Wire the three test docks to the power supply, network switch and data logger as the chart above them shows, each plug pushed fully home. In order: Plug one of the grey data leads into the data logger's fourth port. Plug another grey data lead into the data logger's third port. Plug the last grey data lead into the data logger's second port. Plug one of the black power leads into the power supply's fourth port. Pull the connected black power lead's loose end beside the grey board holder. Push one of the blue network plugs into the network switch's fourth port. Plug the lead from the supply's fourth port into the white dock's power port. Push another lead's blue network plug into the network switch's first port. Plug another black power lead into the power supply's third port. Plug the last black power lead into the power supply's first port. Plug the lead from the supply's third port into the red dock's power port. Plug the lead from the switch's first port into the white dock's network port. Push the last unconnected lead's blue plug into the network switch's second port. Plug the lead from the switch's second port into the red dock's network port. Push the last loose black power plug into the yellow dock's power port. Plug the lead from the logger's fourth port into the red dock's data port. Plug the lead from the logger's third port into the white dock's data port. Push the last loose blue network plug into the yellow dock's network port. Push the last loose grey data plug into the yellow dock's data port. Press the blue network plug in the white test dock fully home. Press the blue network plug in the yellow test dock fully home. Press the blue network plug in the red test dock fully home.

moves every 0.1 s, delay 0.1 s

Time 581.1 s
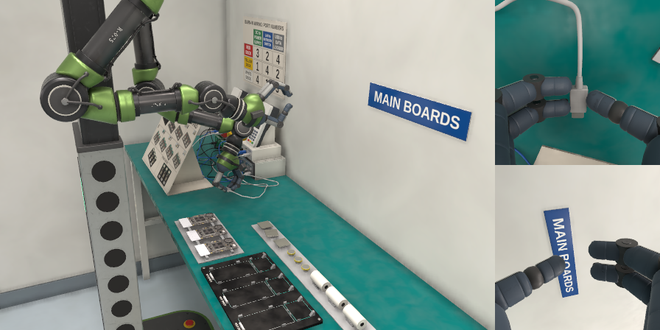C522 R528577552592481535482402493021t500480629i512518631m488519631e394563499 L480679619500600500427500431012t500516629i512486630m488487630e414591626

L510478513504526487500t500495498i500503499m500504499
L513469519507537480500t500495497i500504498
L513468522508542478500
L511469525510546482500t500494497i500505498m500505498
L510471528511550488500
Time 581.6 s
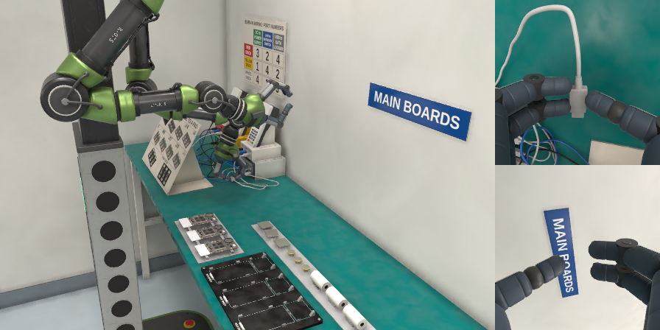C522 R528577552592481535482402493021t500480629i512518631m488519631e394563499 L485670625523597502408522467011t500515628i512487630m488487631e407591625

L508472532513552495500t500493497i500506497m500506497
L506474536514552499500
L501475541515551504500
L497476547515550508500
L492478556513546514500
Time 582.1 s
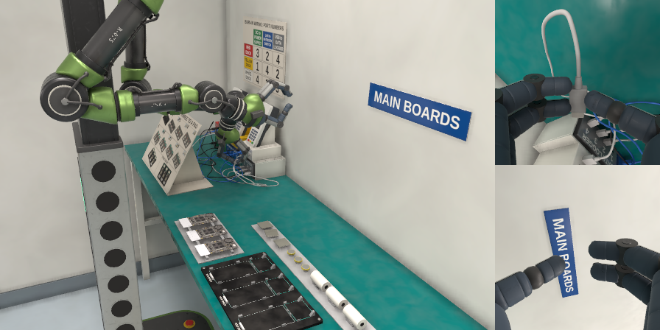C522 R528577552592481535482402493021t500480629i512518631m488519631e394563499 L488659638530595499411528535010t500515628i512487630m488488631e402590625

L488480563511541519500
L483484568507533520500
L480488570504526518500
L477493571502521513500
L476497572501518507500
